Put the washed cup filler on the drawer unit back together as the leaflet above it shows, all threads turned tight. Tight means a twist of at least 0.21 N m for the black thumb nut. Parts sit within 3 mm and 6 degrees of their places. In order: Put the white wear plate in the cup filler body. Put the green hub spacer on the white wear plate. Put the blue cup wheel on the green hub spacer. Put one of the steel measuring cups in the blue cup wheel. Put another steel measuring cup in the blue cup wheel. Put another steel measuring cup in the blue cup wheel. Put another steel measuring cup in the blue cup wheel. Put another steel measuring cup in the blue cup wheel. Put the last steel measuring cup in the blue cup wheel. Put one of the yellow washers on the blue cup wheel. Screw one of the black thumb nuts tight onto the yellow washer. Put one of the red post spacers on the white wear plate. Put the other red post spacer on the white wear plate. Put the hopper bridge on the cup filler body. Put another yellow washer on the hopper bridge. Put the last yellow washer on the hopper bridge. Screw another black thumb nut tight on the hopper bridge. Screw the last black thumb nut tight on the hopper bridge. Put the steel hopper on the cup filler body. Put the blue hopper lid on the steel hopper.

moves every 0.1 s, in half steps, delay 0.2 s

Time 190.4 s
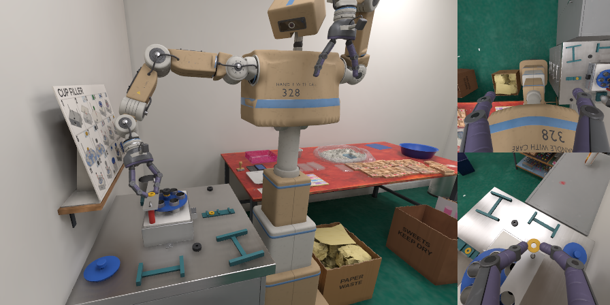C517 R439586416540582459428500430018t500482646i500517647e438483475 L589494446500600500403500474126t500575646i500426647e629426497

R489520518
R492526513
R498522507
R501518504
R502514503
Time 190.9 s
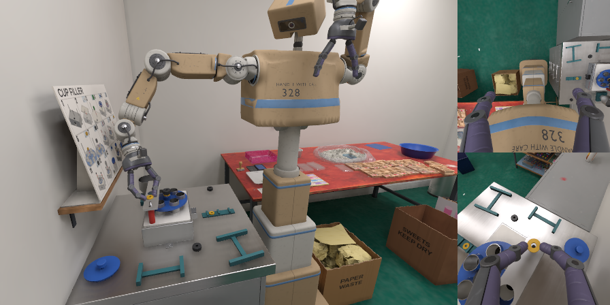C517 R436592420540582459429500430018t500482646i500517647e438488474 L589494446500600500403500474126t500575646i500426647e629426497

R502510503
hold
hold
hold
R502500503
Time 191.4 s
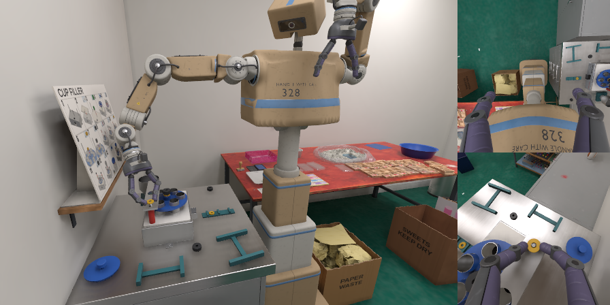C517 R436595420540582459429500430018t500482646i500517647e438491474 L589494446500600500403500474126t500575646i500426647e629426497

R502504503
R502506503
R501504502t500503499i500496499
Rt500501500i500499500
R502498503t500499500i500501500
Rt500497500i500503500
